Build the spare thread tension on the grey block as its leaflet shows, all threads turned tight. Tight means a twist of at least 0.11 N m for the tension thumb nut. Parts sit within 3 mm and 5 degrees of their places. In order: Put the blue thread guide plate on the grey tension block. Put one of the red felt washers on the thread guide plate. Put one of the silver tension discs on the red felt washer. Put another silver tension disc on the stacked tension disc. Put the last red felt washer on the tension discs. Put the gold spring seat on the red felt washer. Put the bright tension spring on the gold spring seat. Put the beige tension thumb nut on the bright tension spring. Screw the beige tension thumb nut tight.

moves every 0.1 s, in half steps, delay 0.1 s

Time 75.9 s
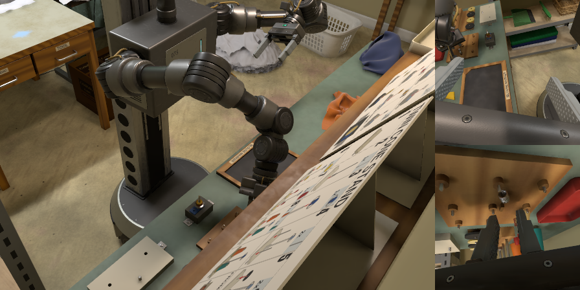C544 R534736412483577438596500473024e499644454 L545672529443548434444536575110e599680621

hold
hold
hold
R499510498
R499520498
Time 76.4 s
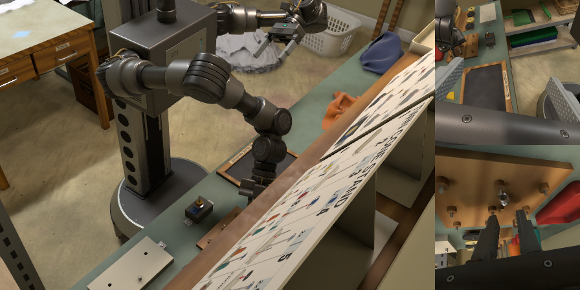C544 R534736412484577438597500474024e499644454 L545672529443548434444536575110e599680621

R499526498
R500524500498500501500
R500520500
R500518500
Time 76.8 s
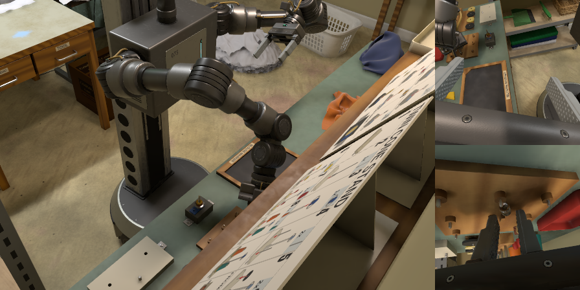C544 R534742412483576438597500474024e501648454 L545672529443548434444536575110e599680621

hold
hold
hold
R500500500500500500487
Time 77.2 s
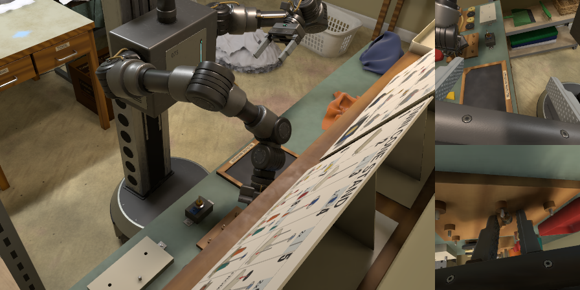C544 R534743412483576437597500474024e501649453 L545672529443548434444536575110e599680621

R500500500
hold
hold
R498498501
R498486501
